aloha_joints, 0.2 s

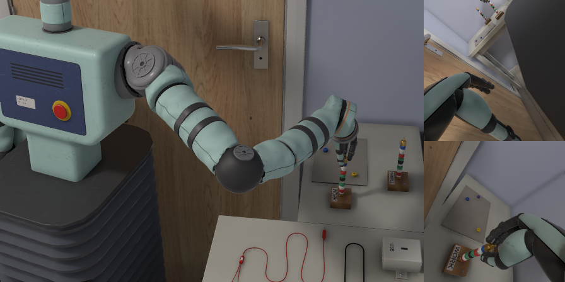R joints -47 59 47 108 100 -62 3, 239 -606 132, -1 -1 -100, 99 -12 -1, 16, tips 12 25 105, 20 54 105, 5 54 106. L joints -8 -2 -24 144 67 -131 11, 248 60 81, 0 0 -100, -42 91 0, 81, tips 13 10 103, 18 -89 104, 3 -90 105. Torso joints 253. Base. Camera -1062 -901 1102, 74 36 -57, 42 -91 -4
[-0.140, -0.034, -0.423, 2.512, 1.165, -2.280, 0.187, 1.00, 0.013, 0.010, 0.103, 0.018, -0.089, 0.104, 0.003, -0.090, 0.105, -0.823, 1.023, 0.813, 1.885, 1.740, -1.078, 0.054, 0.20, 0.012, 0.025, 0.105, 0.020, 0.054, 0.105, 0.005, 0.054, 0.106, 0.253, 0.000, 0.000, 0.000]

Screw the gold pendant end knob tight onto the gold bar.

[-0.139, -0.034, -0.422, 2.512, 1.166, -2.281, 0.187, 1.00, 0.013, 0.010, 0.103, 0.018, -0.089, 0.104, 0.003, -0.090, 0.105, -0.730, 1.071, 0.799, 1.695, 2.145, -1.300, -0.485, 0.20, 0.012, 0.026, 0.105, 0.020, 0.054, 0.105, 0.005, 0.054, 0.106, 0.253, 0.000, 0.000, -0.001]
